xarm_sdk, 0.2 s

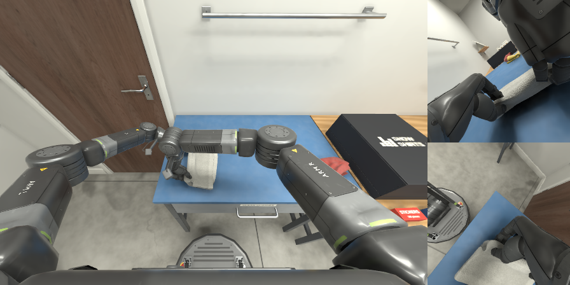R 365 121 211, 0 -52 -86, 0 86 -52, 6, tips 14 29 126, 21 50 125, 4 50 126, -13 48 122, -28 49 109. L 515 106 211, 0 -52 -86, 0 86 -52, 6, tips 15 -31 124, 21 -52 126, 4 -52 126, -13 -48 122, -27 -70 109. Base. Head 0 48. Camera 78 2 771, 66 0 -75, 0 -100 0
right.set_servo_cartesian([365.3, 121.4, 211.4, -148.9, 0.0, -179.8])
right.set_gripper_position(56)
right.move_thumb(13.9, 28.8, 125.6)
right.move_index(20.6, 49.8, 125.4)
right.move_middle(4.1, 50.5, 126.4)
right.move_ring(-12.6, 48.1, 122.5)
right.move_little(-27.5, 49.0, 109.3)
left.set_servo_cartesian([515.5, 106.4, 211.1, -148.9, 0.1, -179.8])
left.set_gripper_position(53)
left.move_thumb(15.4, -31.0, 124.5)
left.move_index(21.2, -52.4, 126.2)
left.move_middle(3.8, -51.7, 125.9)
left.move_ring(-12.6, -47.5, 121.7)
left.move_little(-27.2, -69.9, 109.1)
base.move(0.0, 0.0, 0.0)
head.move(-0.1, 48.0)

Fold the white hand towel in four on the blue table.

right.set_servo_cartesian([365.4, 136.5, 199.2, -149.0, 0.1, -179.7])
right.set_gripper_position(0)
right.move_thumb(17.3, 53.8, 117.6)
right.move_index(19.7, 38.4, 120.7)
right.move_middle(4.7, 43.1, 122.8)
right.move_ring(-12.3, 46.8, 121.9)
right.move_little(-27.4, 49.2, 109.2)
left.set_servo_cartesian([515.5, 121.4, 198.7, -149.0, 0.1, -179.8])
left.set_gripper_position(2)
left.move_thumb(16.9, -50.0, 118.4)
left.move_index(20.3, -39.2, 120.6)
left.move_middle(4.3, -46.0, 123.0)
left.move_ring(-12.4, -47.6, 121.6)
left.move_little(-27.0, -69.8, 109.1)
base.move(0.1, 0.0, 0.0)
